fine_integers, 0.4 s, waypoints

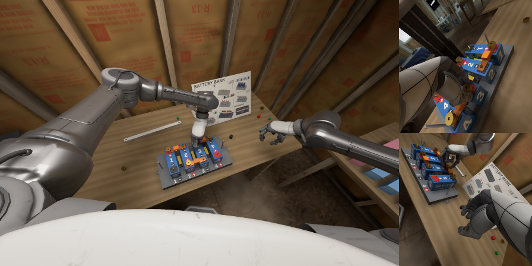R 505 -301 193, 1 0 -100, 55 83 1, 29, tips 15 28 134, 26 73 135, 7 73 135, -11 44 71. L 513 59 124, -1 0 -100, 99 -14 -1, 24, tips 15 -30 134, 26 -68 134, 7 -73 135, -11 -47 60. Base. Head 5 55. Camera 128 4 761, 57 5 -82, 9 -100 0
50541,-30143,19295,9080,30012,85,2857,1487,2827,13436,2574,7308,13516,661,7300,13521,-1094,4357,7120,51318,5881,12378,-23689,-20540,64,2419,1528,-3036,13362,2583,-6842,13441,721,-7307,13462,-1087,-4709,5992,0,0,0,929,9614

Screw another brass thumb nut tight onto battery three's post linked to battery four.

50535,-30102,19312,9077,30008,65,2846,1514,2833,13439,2596,7340,13572,638,7360,13516,-1095,4364,7041,51318,5998,14015,-23717,-20495,76,2328,1554,-3085,13345,2586,-6845,13440,721,-7156,13464,-1085,-4713,5985,13,25,5,949,9615
